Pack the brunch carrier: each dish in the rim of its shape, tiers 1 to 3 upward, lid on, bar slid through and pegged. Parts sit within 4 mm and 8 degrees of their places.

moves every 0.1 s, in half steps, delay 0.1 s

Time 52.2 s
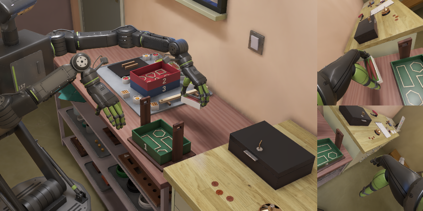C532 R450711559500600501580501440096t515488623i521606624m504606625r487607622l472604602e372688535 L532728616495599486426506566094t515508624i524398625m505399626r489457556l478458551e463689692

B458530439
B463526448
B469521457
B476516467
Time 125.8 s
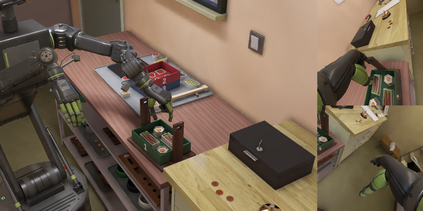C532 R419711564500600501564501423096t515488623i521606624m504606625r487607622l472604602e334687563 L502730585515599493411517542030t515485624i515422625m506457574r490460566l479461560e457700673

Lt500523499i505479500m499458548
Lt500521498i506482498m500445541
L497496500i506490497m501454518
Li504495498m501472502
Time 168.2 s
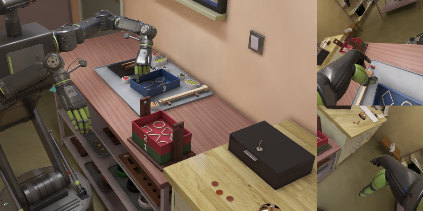C532 R427711553500600501564501423096t515488623i521606624m504606625r487607622l472604602e342688551 L475744697494600497517504599034t515487625i515419625m506456575r490460566l479461559e425697765

L463534592495482514500e432514522
L462534593496482512500e433516518
L462534593496484512500
L465534593495484514500
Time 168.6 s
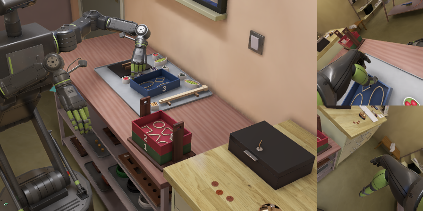C532 R427711553500600501564501423096t515488623i521606624m504606625r487607622l472604602e342688551 L466752718485598492503509600034t515487625i515419625m506456575r490460566l479461559e409700771

L466534591493484512500
L466532587495484511500
L471526570496488509500
L478518554498492506500
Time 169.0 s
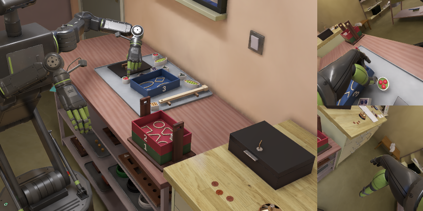C532 R427711554500600501564501423096t515488623i521606624m504606625r487607622l472604602e342688551 L458760738477596484489514598034t515487625i515419625m506456575r490460566l479461559e398702772

L486510532499494504500
L494504515
hold
hold
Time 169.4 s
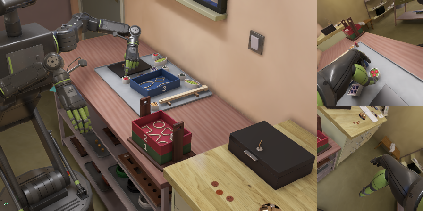C532 R427711554500600501564501423096t515488623i521606624m504606625r487607622l472604602e342688551 L455763746475595481484515598034t515487625i515419625m506456575r490460566l479461559e396703772

hold
L498498499
hold
L500498497
hold
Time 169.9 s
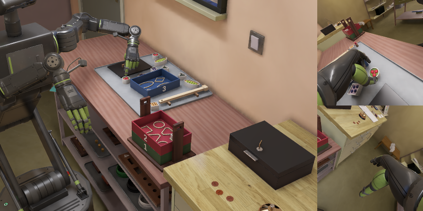C532 R427711554500600501564501423096t515488623i521606624m504606625r487607622l472604602e342688551 L455763746475595482484514598034t515487625i515419625m506456575r490460566l479461559e396703772

hold
L500498497
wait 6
L500506497
L500514497
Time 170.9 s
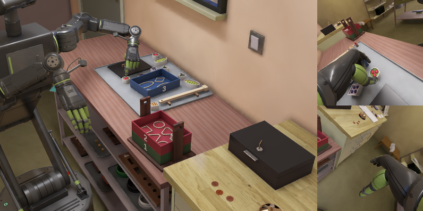C532 R427711554500600501564501423096t515488623i521606624m504606625r487607622l472604602e342688551 L455763746475595482484514598034t515487625i515419625m506456575r490460566l479461559e396703772

L500524497
L500532497
L500532497
L498528499
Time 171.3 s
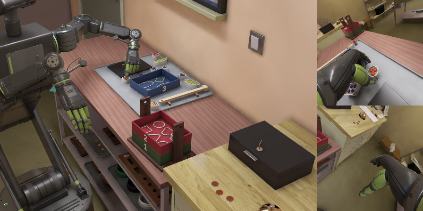C532 R427711554500600501564501423096t515488623i521606624m504606625r487607622l472604602e342688551 L455769746474595482484514598034t515487625i515419625m506456575r490460566l479461559e397706772

L498520499
L498510499
L498502499500500500500
hold
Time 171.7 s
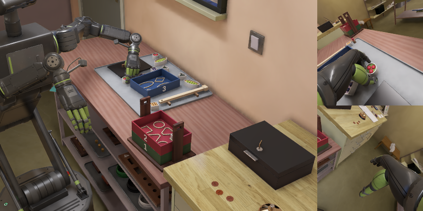C532 R427711554500600501564501423096t515488623i521606624m504606625r487607622l472604602e342688551 L455774746474595482484514598034t515487625i515419625m506456575r490460566l479461559e398708771

hold
L500498500t500494500i500505500
hold
Li500505500
Lt500495500i500505500
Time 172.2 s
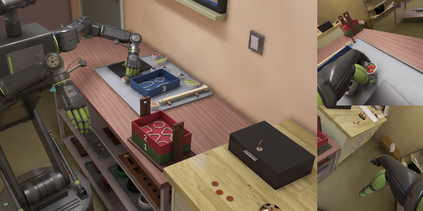C532 R427711554500600501564501423096t515488623i521606624m504606625r487607622l472604602e342688551 L455774746474595482484515598028t515483625i515423625m506456575r490460566l479461559e398708771

Lt500496500i500505500
Lt500496500
Lt500496499i500504499m500500499
Lt501490498i501509498m500500497r500500498l500500498
Lt501486497i501514497r500500497
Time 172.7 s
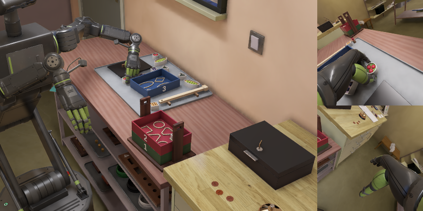C532 R427711554500600501564501423096t515488623i521606624m504606625r487607622l472604602e342688551 L455774746474595482484515598023t515480625i515426625m506456574r490460566l479461559e398708771

Lm500500497l501500497
Lt501485497i501514498m500500497r500500497
Lm500500497r500500497l501499498
Li502514497m500500497l501499498
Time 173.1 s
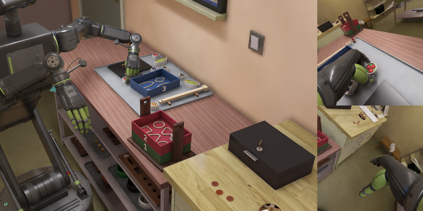C532 R427711554500600501564501423096t515488623i521606624m504606625r487607622l472604602e342688551 L455774746474595482484515598022t515479624i515427625m506456570r490460562l479461556e398708771

Lm500500497r500500497l500500498
Lm500500497l500500498
L498492499m500500497r500499497l500500498
L498480499
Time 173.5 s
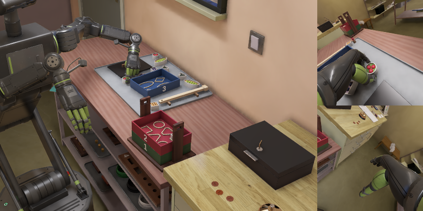C532 R427711554500600501564501423096t515488623i521606624m504606625r487607622l472604602e342688551 L455774746474595482484515598022t515479624i515427625m506456566r491460559l479460553e398708771

L503462492500498500500m500500497l500499498
L510444483500496500500m500499498r499499499
L520434470500494500500
L531432454500490500500
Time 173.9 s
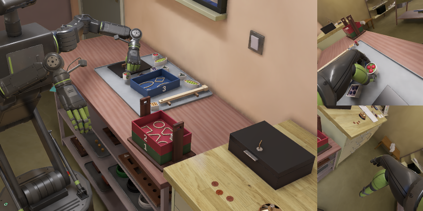C532 R427711554500600501564501423096t515488623i521606624m504606625r487607622l472604602e342688551 L457765743475595481482514597022t515479624i515427625m506456563r490459557l479459551e397705772

L543440437500488500500m500499499r500499499l500499499
L551456426499486502500
L556470417500482500500
L558480414500480500500
